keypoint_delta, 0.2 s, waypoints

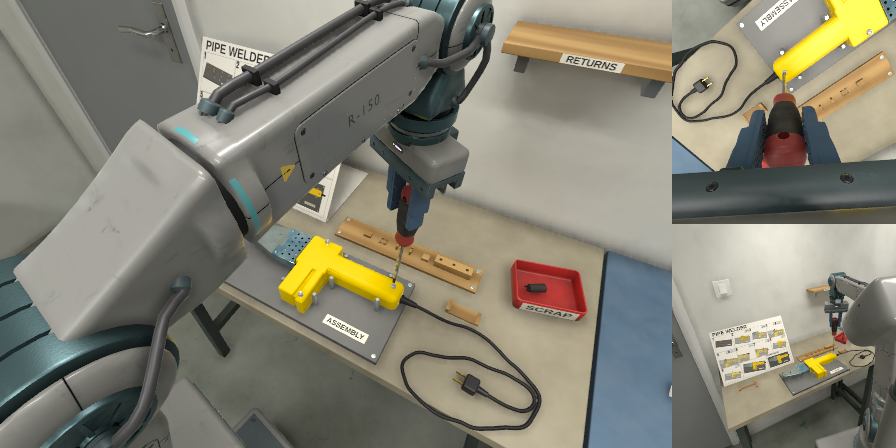R 78 334 325, -1 100 0, -47 0 88, 31. Camera 567, -2 74 67, 100 3 0

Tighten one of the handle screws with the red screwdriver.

R500501500513500523489500475
